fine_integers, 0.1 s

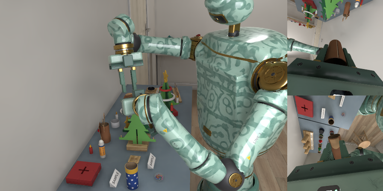R 464 -23 1153, 0 28 -96, -100 0 0, 27. L 464 10 1118, 0 -95 -30, 100 0 0, 45. Base. Camera 663 775 1484, -27 -87 -40, -95 32 -4
46393,-2321,115288,-20660,20679,2969,2658,46431,1038,111839,14310,14330,-10543,4545,0,0,0

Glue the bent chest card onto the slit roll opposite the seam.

46410,-2305,115274,-20633,20647,2993,2508,46429,1032,111841,14311,14330,-10542,4243,1,11,1
